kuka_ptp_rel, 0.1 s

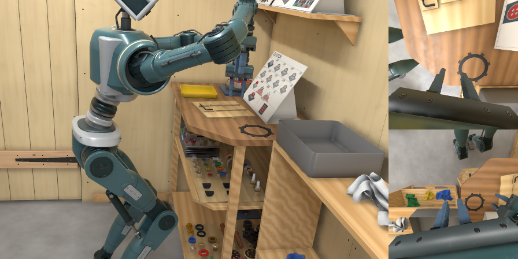R joints 130 56 -99 107 -61 106 54, 380 -257 1128, -1 0 -100, 0 100 0, 20. L joints 95 -4 -84 66 -88 98 -46, 478 -82 987, 0 1 -100, 90 -44 0, 37. Torso joints 351. Base. Camera -273 -1429 1388, 37 86 -35, 93 -36 7

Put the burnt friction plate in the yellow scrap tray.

R: PTP_REL {A1 -0.04, A2 0.03, A3 -0.02, A4 -0.04, A5 -0.04, A6 -0.01, A7 -0.08}
L: PTP_REL {A1 -0.01, A2 -0.09, A3 -0.02, A4 -0.15, A5 -0.01, A6 0.00, A7 -0.07}
SET_base({forward 0.6, left 0.2, turn_left -0.04})
